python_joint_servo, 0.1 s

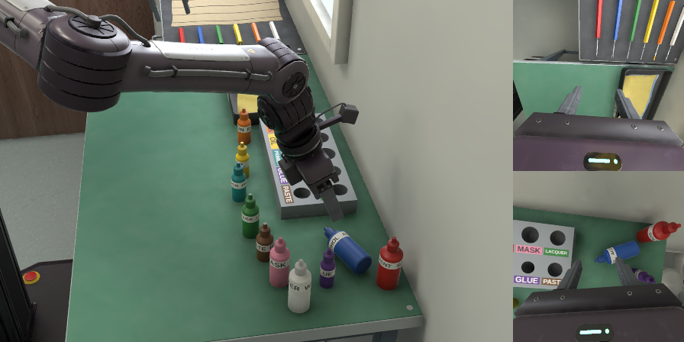R joints 74 50 -96 79 -52 -18 103, 607 -311 883, 36 -4 -93, 19 -98 11, 60. L joints 98 86 -115 128 -66 -17 38, 372 331 950, 21 -1 -98, 98 0 21, 60. Torso joints 802. Base. Camera 383 -1126 1610, 10 78 -62, 99 -13 -1
right.servo_j([1.300, 0.873, -1.669, 1.382, -0.915, -0.317, 1.790])
right.gripper.move(0.060)
left.servo_j([1.714, 1.507, -2.013, 2.232, -1.155, -0.303, 0.665])
left.gripper.move(0.060)
torso.move(0.802)
base.move(0.000, 0.000, 0.000)

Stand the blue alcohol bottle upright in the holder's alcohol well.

right.servo_j([1.344, 0.835, -1.705, 1.349, -0.973, -0.296, 1.702])
left.servo_j([1.717, 1.508, -2.011, 2.234, -1.158, -0.301, 0.666])
